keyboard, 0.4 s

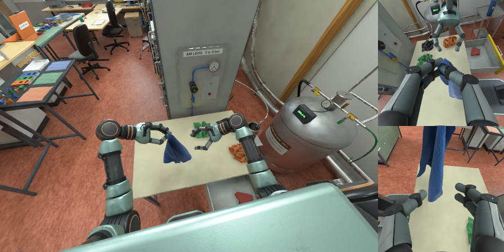R 35 590 357, -79 61 -5, -20 -18 96, 55, tips 0 -37 146, 12 35 147, -12 35 147. L -101 497 336, 77 55 31, 20 26 -95, 0, tips 0 5 145, 12 -2 146, -12 -2 148. Base. Head -12 52. Camera 1689, 0 79 61, 100 0 0

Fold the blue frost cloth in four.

-
